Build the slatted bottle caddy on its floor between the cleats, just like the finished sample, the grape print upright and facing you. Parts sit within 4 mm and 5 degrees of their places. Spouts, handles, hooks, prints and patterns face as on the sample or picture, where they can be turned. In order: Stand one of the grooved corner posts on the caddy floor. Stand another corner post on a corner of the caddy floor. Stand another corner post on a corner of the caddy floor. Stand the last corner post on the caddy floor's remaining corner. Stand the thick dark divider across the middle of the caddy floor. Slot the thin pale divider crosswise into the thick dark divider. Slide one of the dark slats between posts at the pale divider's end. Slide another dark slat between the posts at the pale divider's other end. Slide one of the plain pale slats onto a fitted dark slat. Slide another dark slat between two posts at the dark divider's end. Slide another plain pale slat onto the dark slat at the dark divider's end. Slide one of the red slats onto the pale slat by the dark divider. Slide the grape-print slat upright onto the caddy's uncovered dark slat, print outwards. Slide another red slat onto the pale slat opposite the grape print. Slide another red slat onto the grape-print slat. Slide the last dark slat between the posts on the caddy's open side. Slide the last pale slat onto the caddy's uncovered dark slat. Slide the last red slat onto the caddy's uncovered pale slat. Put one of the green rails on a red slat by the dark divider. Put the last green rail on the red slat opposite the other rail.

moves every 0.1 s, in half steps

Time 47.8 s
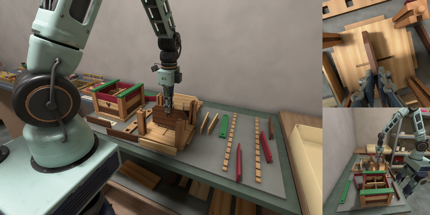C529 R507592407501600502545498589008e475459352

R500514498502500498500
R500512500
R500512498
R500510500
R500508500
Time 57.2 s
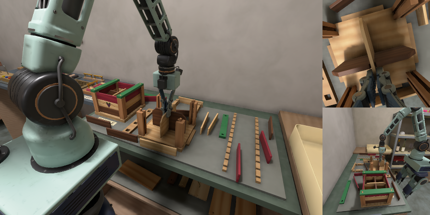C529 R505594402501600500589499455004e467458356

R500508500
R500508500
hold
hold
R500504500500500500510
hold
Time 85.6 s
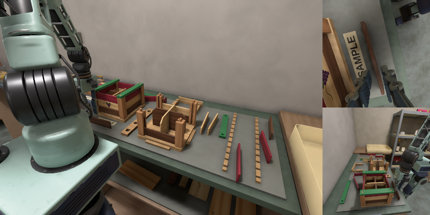C529 R411606425500600501457501410023e414466371

hold
hold
R500500500
R500502500
R500508500
R500514502
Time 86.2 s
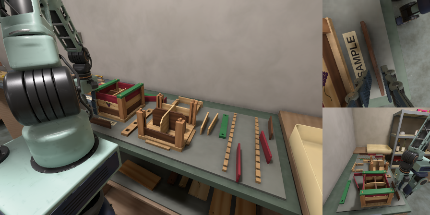C529 R411607425500600501457501410023e414466372

R500524502
R500532500
R498532500
R498526500500498500500
R500516500
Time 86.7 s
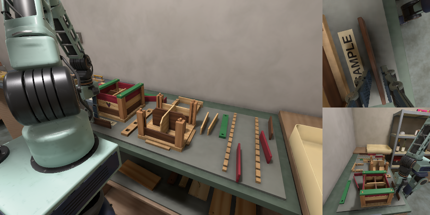C529 R411614425500600501457501410023e413470377

R502508500500500500485
R500504500
hold
R500500500
R502498500500500500497
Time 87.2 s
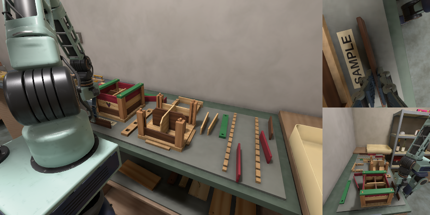C529 R411615425500600501457501410007e413471377

R502494500
R502486500500498500500
R512464497500492500500
R525438495500484500500
R551414491500470500500
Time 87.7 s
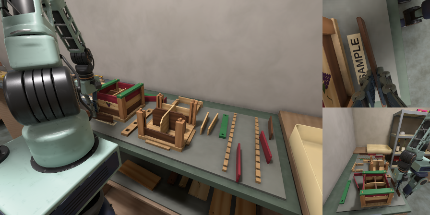C529 R415605425500600501466501406006e416466372

R577400486500454500500
R595394484498442500500
R604394480498436500500
R608404481500434498500
R608418481500434498500
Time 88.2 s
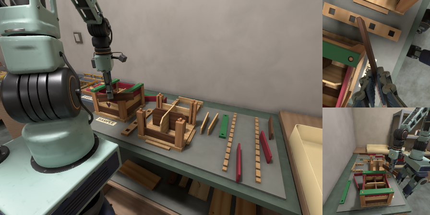C529 R442577420500600502521502402006e434452353

R608444481498432498500
R608468481498432498500
R609488483498434498500
R604498482500436498500
R601502483500438498500
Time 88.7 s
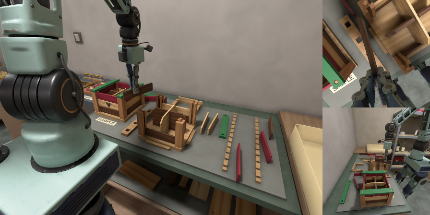C529 R472571414500600501574501432006e443450347

R589504485500444498500
R565518490500458498500
R540532494500474498500
R518530496500488498500
R506522499
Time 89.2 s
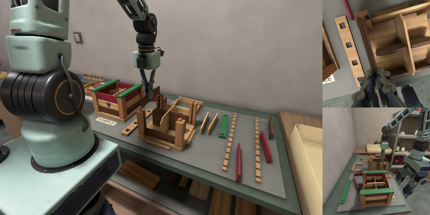C529 R485577412500600501589500455006e449452352

R500512500
hold
hold
hold
R500504500502500502500
R500510498503500503500
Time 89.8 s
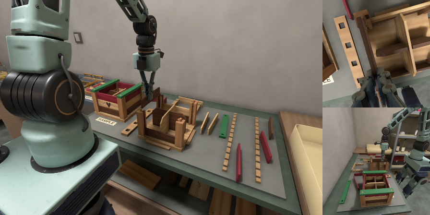C529 R484578412500600501589501455006e449453353

R500510498
R500510500
R500510500
R500510500
R500516500
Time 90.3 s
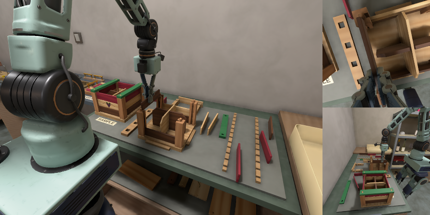C529 R484581412499600502589502455006e450453355

R500526500
R500544500
R500556500
R500568500
R500574500
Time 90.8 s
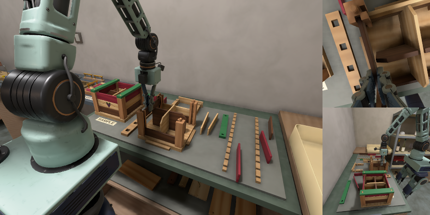C529 R485594412499600502589502455006e453458363

R500570498
R500560498
R500546500
R500534500
R500520502
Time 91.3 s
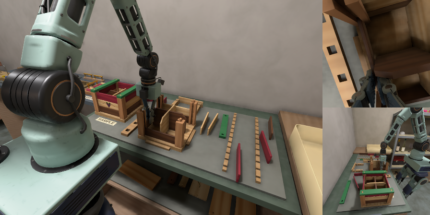C529 R484609412499600502589502455006e458465373

R500512500
hold
hold
R500502500500500500511
R500500500
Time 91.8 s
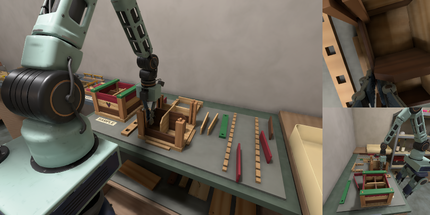C529 R484611412499600502589502455007e459465374

R500494500
R500482500
R500456500
R500430500
R502404500
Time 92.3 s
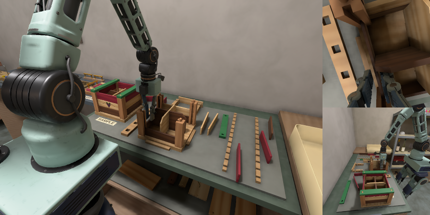C529 R485601412499600502589502455017e455461368

R508392498
R527394500
R551406499
R582434499498502500500
R604460500498504500500
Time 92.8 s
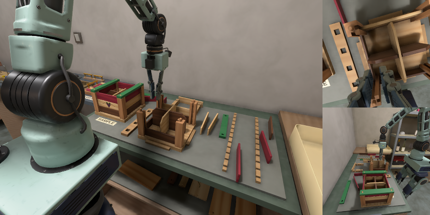C529 R495576412499600502589502455017e453454354

R616484500498504500500
R618496499500504498500e545526537
R616500498500504498500e547532539
R616502500500504498500
R616506500
